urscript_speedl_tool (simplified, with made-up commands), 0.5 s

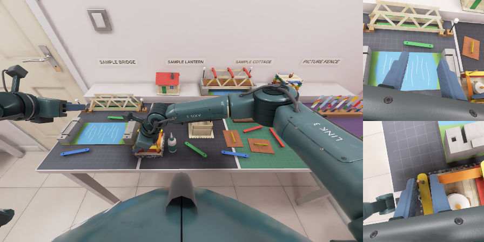R -181 457 296, -54 84 0, 0 0 100, 20. L -371 295 355, 15 63 76, 98 0 -20, 44. Base. Head 0 46. Camera 514, 0 72 69, 100 0 0

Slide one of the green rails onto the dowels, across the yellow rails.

right: speedl(in_tool([0.021, 0.003, -0.086, -0.01, 0.00, 0.01]), a=5)
right: rq_move(152)
left: speedl(in_tool([-0.002, 0.002, 0.049, 0.29, -0.05, -0.25]), a=5)
left: rq_move(153)
set_base([0.000, 0.000, 0.000])
set_head([0.00, 0.00])
